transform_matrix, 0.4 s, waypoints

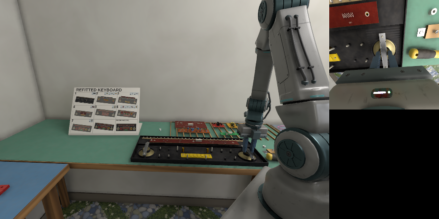R 274 -261 43, 1 -1 -100, -70 -71 0, 22. Base. Camera 45 465 445, 71 -63 -30, -66 -75 1
matrix: 0.714 -0.700 0.015 0.274 -0.700 -0.714 -0.014 -0.261 0.021 0.000 -1.000 0.043; gripper: 0.022
base: 0.000 0.000 0.000

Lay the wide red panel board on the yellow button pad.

matrix: 0.714 -0.700 0.014 0.317 -0.700 -0.714 -0.014 -0.268 0.020 0.000 -1.000 0.083
